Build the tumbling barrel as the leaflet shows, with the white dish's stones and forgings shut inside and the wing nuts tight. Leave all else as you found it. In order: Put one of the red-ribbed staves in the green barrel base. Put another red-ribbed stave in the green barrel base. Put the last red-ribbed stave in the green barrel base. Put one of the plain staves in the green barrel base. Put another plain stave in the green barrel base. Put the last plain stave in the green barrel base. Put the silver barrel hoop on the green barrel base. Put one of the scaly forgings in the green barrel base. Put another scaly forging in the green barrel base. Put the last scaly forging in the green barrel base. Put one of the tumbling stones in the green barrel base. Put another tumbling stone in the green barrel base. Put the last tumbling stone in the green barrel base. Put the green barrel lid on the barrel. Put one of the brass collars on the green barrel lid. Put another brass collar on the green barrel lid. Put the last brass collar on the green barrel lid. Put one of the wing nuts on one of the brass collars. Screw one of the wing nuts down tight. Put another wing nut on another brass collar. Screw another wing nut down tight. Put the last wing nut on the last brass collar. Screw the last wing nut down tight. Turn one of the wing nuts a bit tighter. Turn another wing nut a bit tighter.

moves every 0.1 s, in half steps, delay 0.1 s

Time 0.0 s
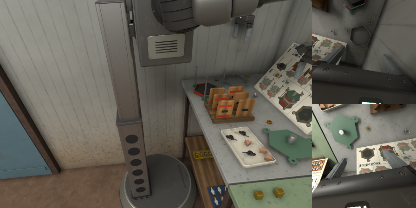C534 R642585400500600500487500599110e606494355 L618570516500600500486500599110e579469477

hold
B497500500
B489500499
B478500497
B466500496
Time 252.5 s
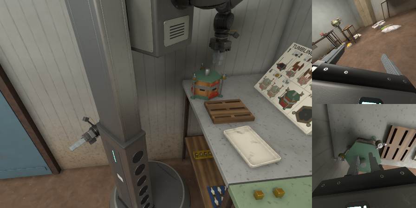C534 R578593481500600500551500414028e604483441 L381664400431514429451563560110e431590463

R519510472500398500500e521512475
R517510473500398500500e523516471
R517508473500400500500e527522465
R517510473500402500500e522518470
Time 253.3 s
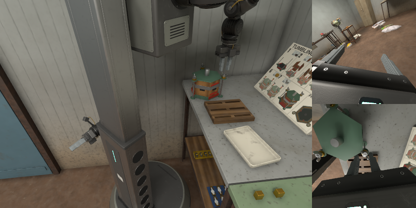C534 R585597469500600500595500530028e613491430 L382664400431514429451563560110e431590463

R501508497500486500500
hold
R500500500
hold
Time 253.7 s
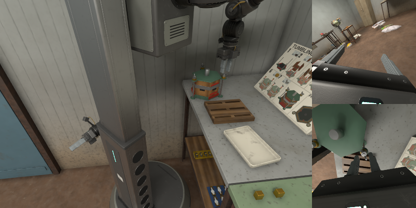C534 R586599469500600500590500543028e613492428 L382664400431514429451563560110e431590463

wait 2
R500504500500500500496
R500510500
R499520498
R500526500
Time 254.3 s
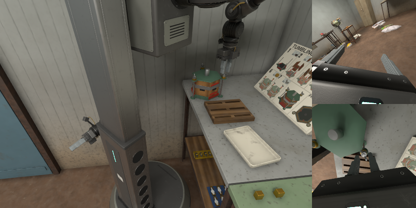C534 R586601468500600500590500543024e613494429 L381664400431514429451563560110e431590463

R500526500
R500522500500500500496
R500512500500506500500
R498504501500512500496
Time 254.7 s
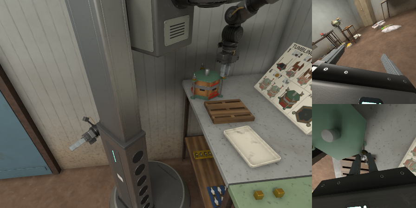C534 R586605468500600500591500542020e613497429 L382664400431514429451563560110e431590463

R498500501502518499500
R500500500502526499496
R500500500500550500500
R500500500500574500500
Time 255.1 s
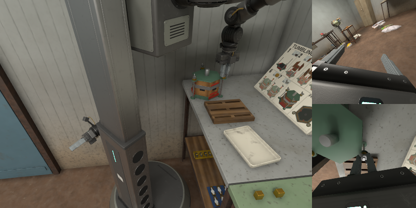C534 R586605468500600500598500522016e614499428 L382664400431514429451563560110e431590463

R500500500500598500500e506514490
R500500500500610500500
R500500500500618500500
R500500500500620500500
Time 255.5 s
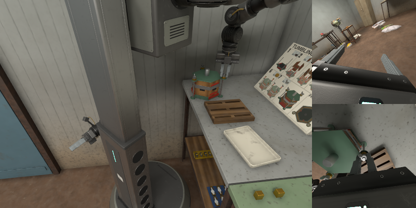C534 R586605468500600500592500460017e614501427 L382664400431514429451563560110e431590463

R500500500500620500500e502520492
R502500499500620500500
R502500499500620500500
R502500499500620500500
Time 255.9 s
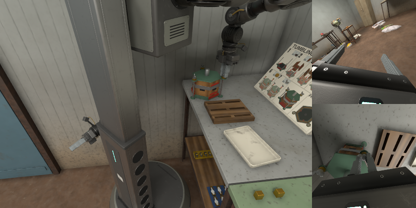C534 R585605469500600500532500405017e615506425 L381664400431514429451563560110e431590463

R502500499500622500500e501518493
R502500499498620501500
R502500499498606501500
R502500499498586501500
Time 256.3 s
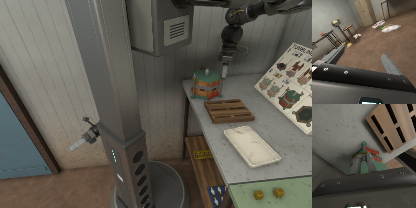C534 R586605469500600500446500416018e615511422 L381664400431514429451563560110e431590463

R502500499500566500500e501492502
R502500499500554500500e502482504
R502500499500532500500
R502500499500516500506
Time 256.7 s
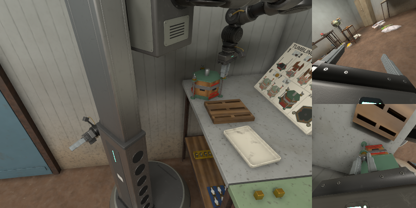C534 R586605469500600500420500440018e615510423 L381664400431514429451563560110e431590463

hold
hold
hold
hold
R502500499500530500500
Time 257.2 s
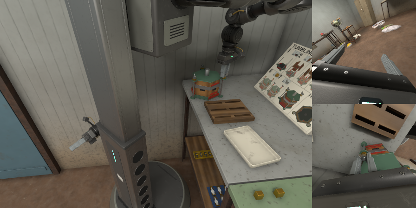C534 R586605469500600500419500441018e615510423 L381664400431514429451563560110e431590463

R502500499500558500500
R502500499500580500500e502508495
R502500499500588500500e501490502
R500500500500586500506
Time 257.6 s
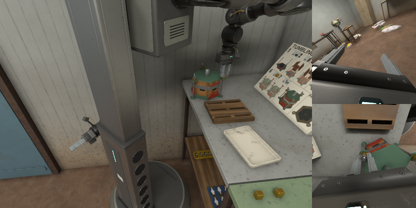C534 R586605468500600500402500481022e615511422 L382664400431514429451563560110e431590463

R502500504500584500506
R503500505500570500500
R504500503500554500500e501502497
R502500499500530500500
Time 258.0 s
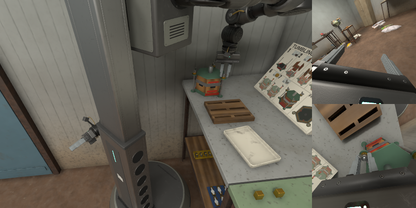C534 R586605469500600500404500529021e615512422 L382664401431514429451563560110e431590463

R502500499500514500500
hold
R500500500500502500506
hold
hold
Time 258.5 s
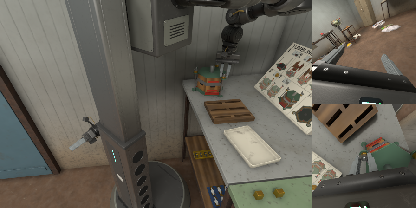C534 R586605468500600500406500534021e615511422 L382664400431514429451563560110e431590463

hold
hold
R500500500500502500515
hold
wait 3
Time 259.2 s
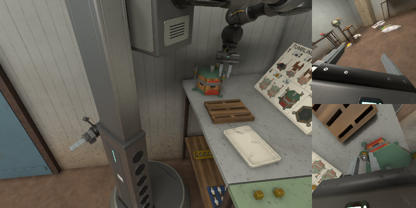C534 R586605468500600500406500534036e615511422 L382664400431514429451563560110e431590463

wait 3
R500500500500500500489
hold
hold
R499500503
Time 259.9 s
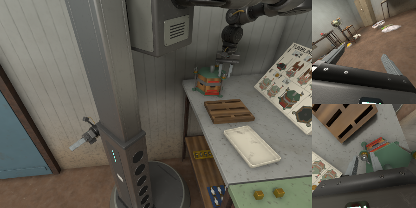C534 R586605469500600500406500535027e615512422 L382664400431514429451563560110e431590463

hold
R500500500
hold
hold
